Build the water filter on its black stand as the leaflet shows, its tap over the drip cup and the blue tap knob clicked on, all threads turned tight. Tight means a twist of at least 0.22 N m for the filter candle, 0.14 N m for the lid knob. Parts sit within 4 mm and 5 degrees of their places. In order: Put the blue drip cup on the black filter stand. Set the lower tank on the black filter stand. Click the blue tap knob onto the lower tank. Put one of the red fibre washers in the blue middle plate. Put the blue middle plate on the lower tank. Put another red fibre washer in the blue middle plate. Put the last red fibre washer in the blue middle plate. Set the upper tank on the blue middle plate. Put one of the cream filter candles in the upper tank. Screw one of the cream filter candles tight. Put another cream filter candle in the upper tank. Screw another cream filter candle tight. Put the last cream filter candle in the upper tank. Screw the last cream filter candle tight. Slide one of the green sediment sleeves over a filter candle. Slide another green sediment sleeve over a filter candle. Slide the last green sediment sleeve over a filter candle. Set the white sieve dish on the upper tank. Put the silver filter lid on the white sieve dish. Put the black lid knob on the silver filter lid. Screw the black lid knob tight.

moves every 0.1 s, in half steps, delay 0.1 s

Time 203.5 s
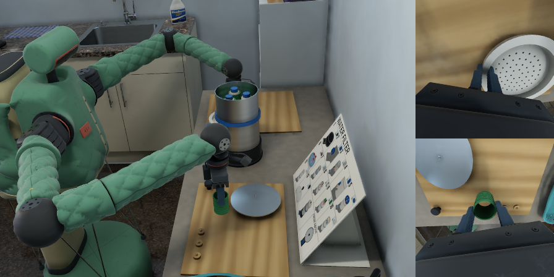C532 R490713504500600500509500400047e382668435 L507742687500600500452500412012e427681785

R526414603500512500500
R526412603500512500500
R525416602500512497500
R525418602500512497500e572444566
R525414602500514500500e573440573
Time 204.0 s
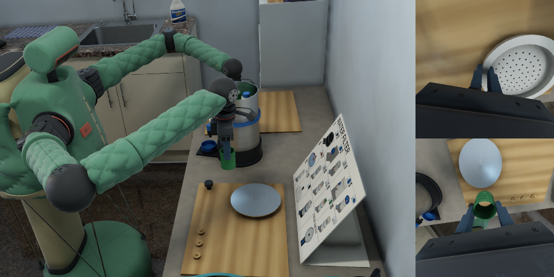C532 R498690531500600500497500400047e401654448 L507742687500600500452500412012e427681785

R525412602500514500500e572442578
R523418600502512499500e568448579
R525416602502512499500e564448584
R525416599500512500500e560448590
R525424602500512500500e560452595
